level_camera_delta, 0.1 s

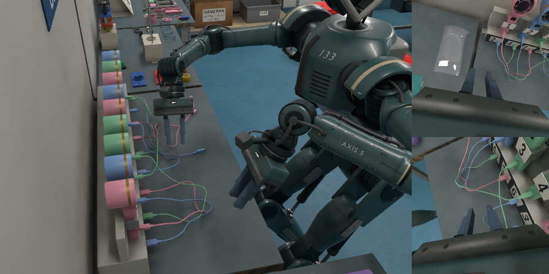R -92 662 934, 5 83 -55, -100 1 -8, 28. L 62 571 603, -50 86 -11, -21 0 98, 23. Base. Camera 791, 0 57 82, 100 1 0

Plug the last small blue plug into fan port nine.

R514500522498470500500 L500500500 B500500500
